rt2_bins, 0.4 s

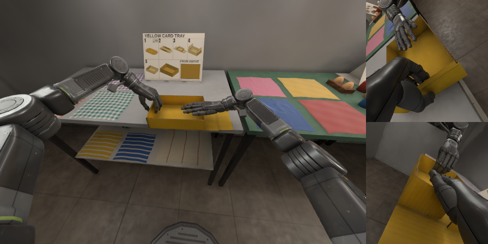R 595 -19 835, -15 46 -87, 5 89 46, 26, tips 50 106 74, 26 141 101, 4 153 102, -18 145 97, -40 123 85. L 606 217 882, 0 0 -100, -2 100 0, 15, tips 16 -36 123, 21 -66 125, 4 -66 125, -12 -65 122, -27 -64 110. Base. Head 6 36. Camera 162 10 1267, 70 9 -71, 10 -99 -2

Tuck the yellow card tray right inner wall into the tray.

0 128 128 128 128 128 128 184 130 127 129 129 128 128 128 128 128 128 128 128 128 128 128 128 126 128 128 128 128 217 128 128 128 128 128 128 128 128 127 128 128 128 128 128 128 128 128 128 128 128
